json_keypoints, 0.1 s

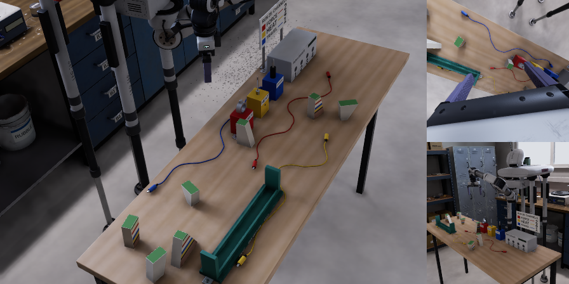R 519 -256 362, -3 -2 -100, -49 87 -1, 110. Base. Camera 1175 -1479 1296, -35 66 -67, 91 42 -6
{"arm": {"points": [522.5, -252.9, 481.9, 551.3, -312.4, 362.5, 487.1, -199.3, 361.5]}, "base": [0.0, 0.0, 0.000]}

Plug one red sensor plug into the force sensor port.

{"arm": {"points": [532.7, -258.9, 467.4, 573.3, -310.4, 347.7, 483.2, -216.6, 347.5]}}
